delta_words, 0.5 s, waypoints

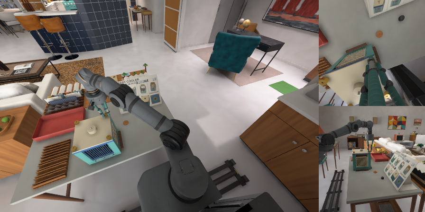R -372 629 501, 0 100 0, 74 0 68, 25. Base. Camera 875, 0 74 67, 100 0 0

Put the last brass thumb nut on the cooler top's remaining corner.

R down 2 away 1 tipnear 1 cw 64 close 25 B500500500
